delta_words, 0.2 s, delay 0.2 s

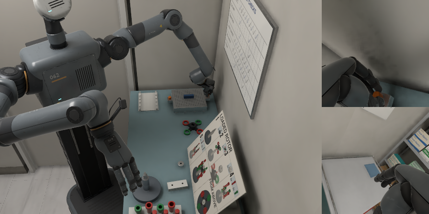R -121 704 496, 0 100 0, 58 0 -81, 96, tips 17 -13 122, 29 106 124, 6 107 125, -18 107 121. L 254 1108 1323, 3 100 4, -62 5 -79, 8, tips 18 -35 123, 25 -59 125, 6 -58 124, -14 -43 56. Base. Camera 1175, -2 67 74, 100 2 0

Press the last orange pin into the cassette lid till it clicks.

R right 0 L down 11 tipaway 0 close 8t504474489i499516494m500513493r500500500 B500500500
